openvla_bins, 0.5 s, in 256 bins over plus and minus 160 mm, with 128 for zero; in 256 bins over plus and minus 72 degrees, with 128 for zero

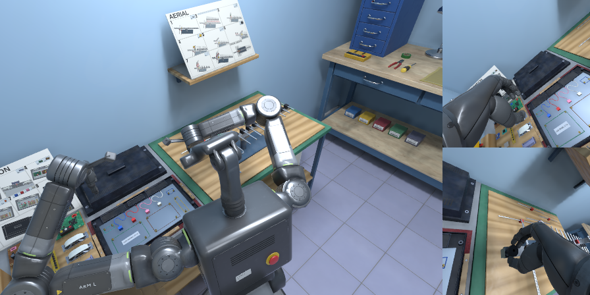R -123 37 1156, 7 75 66, -12 -65 75, 27, tips 15 26 125, 24 67 126, 7 67 126, -10 42 56, -22 42 51. L -418 124 833, 1 69 72, 54 60 -59, 35, tips 15 -22 124, 23 -72 125, 6 -72 125, -10 -40 66, -21 -39 60. Base. Camera 1739, -6 -75 -66

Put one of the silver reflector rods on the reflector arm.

128 129 127 122 56 65 86 128 127 128 128 129 128 128 129 128 128 126 133 128 127 132 128 128 128 128 128 128 93 128 128 128 128 128 128 128 128 128 128 128 128 128 128 128 128 128 128
